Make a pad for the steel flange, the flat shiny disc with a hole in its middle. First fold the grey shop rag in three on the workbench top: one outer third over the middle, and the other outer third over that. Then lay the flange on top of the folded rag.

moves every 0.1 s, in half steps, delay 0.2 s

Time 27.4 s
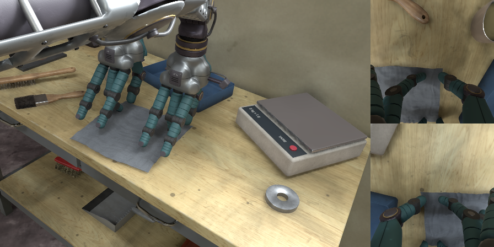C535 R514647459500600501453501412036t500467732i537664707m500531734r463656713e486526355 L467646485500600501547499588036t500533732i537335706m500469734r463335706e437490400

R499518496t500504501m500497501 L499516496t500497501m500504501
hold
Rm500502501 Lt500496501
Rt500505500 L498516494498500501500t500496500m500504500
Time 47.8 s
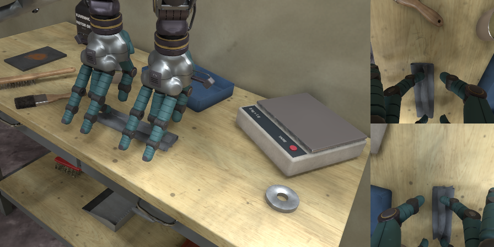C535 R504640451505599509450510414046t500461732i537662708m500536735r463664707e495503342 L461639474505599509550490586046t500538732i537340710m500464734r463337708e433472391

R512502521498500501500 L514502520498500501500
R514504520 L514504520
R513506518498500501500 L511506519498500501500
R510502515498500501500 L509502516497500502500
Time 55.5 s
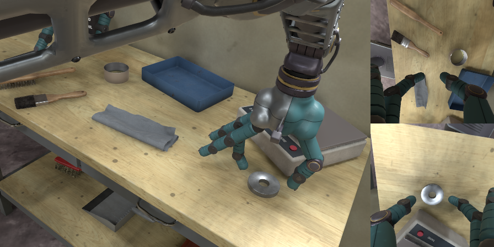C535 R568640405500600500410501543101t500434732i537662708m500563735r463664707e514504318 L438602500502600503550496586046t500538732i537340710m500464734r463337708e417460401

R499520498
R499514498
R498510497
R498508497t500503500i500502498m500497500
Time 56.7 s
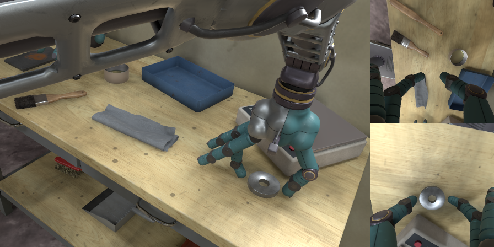C535 R567647405500600500410500543094t500439732i537661709m500562734r463664707e514508319 L438602500502600503550496586046t500538732i537340710m500464734r463337708e417461401

Rt500505500m500495500
Rt500505500
Rt500505500
Rt500505500
Rt500505500
Rt500505500
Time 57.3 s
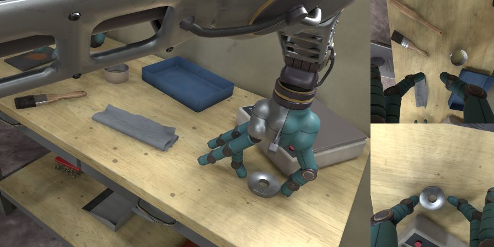C535 R568647405501600500410500543087t500445732i537661709m500560734r463664707e514508319 L438602500502600503550496586046t500538732i537340710m500464734r463337708e417460401

Rt500505500m500500501
Rt500505500
Rt500505499i500502498m500493500r500499500
R498504497t500513497i500498501m500479497r500495504
Rt500522494i500493505m500465493r500491508
R496504498t500523494i500490508m500466492r500490508
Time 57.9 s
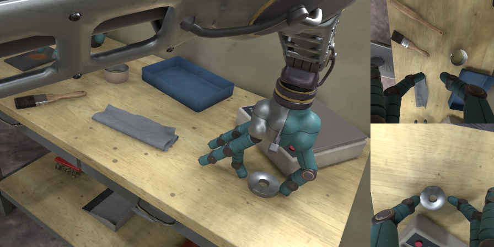C535 R568647404501600500410500543083t500448732i537661710m500559734r463663708e514508319 L438602500502600503550496586046t500538732i537340710m500464734r463337708e417460401

Rt500525494i500492506m500464492r500490508
Rt500525494i500496503r500487510
Ri500498502r500494504
Ri500499500
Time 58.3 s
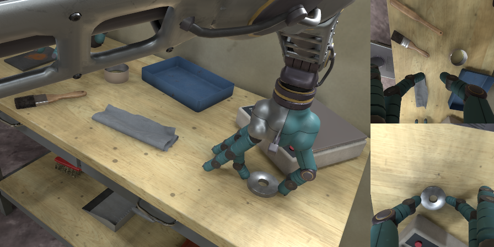C535 R568647405501600500410501543074t500451731i537645723m500553733r463647721e514508319 L438602500502600503550496586046t500538732i537340710m500464734r463337708e417460401

R499496498i500499500r500499501
R498494497i500496502r500495503
R498492497499500498500i500492504
R498490497i500492505r500497502
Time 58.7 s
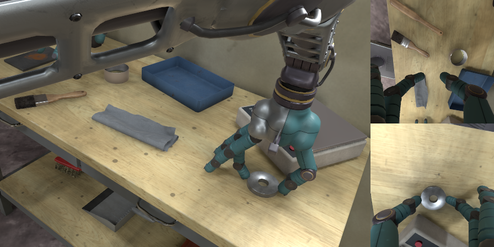C535 R568647404501600500410500543074t500452731i537642724m500554734r463643723e514508319 L438602500502600503550496586046t500538732i537340710m500464734r463337708e417460401

R498488497i500492504m500463491r500497502
R497492495t500520495i500493503
R499498496t500521495i500496501m500468492r500499500
R499496496t500522494i500496502m500468491
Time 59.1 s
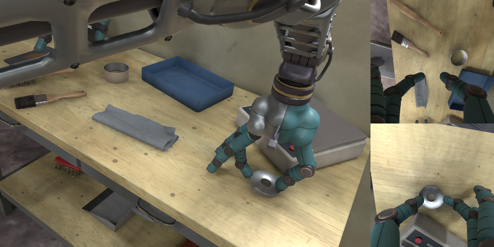C535 R567645405502600499410502543058t500460730i537632729m500546733r463638727e513506319 L438602500502600503550496586046t500538732i537340710m500464734r463337708e417460401

R502494496t500523494i500495502m500468491r500500499
R501492494r500496502
R500490497r500494503
R499486498r500493503
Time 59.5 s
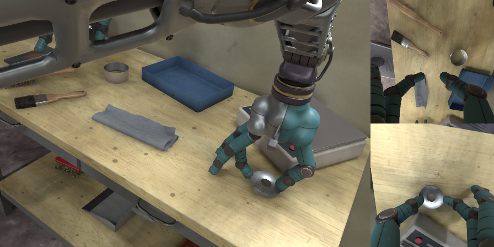C535 R568644404502600499410502543057t500460731i537626732m500546733r463637727e513506319 L438602500502600503550496586046t500538732i537340710m500464734r463337708e417460401

R497480500
Rr500495502
Rr500495502
R499490498
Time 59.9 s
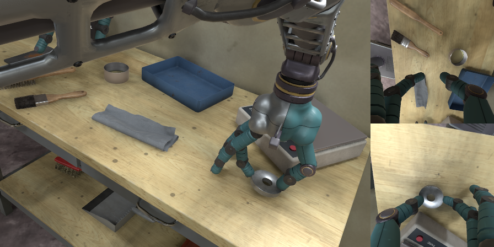C535 R568643404501600499410501543057t500460731i537624732m500545733r463629730e514505319 L438602500502600503550496586046t500538732i537340710m500464734r463337708e417460400

hold
R499488498
R496478498
R493464500
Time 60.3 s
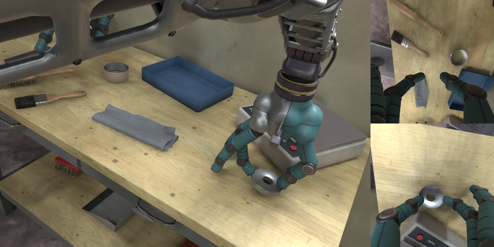C535 R568642404501600499410501543057t500460731i537624732m500545733r463625732e514505319 L438602500502600503550496586046t500538732i537340710m500464734r463337708e417460400

R481450508
R464444518499502498500
R441456531
R424472541
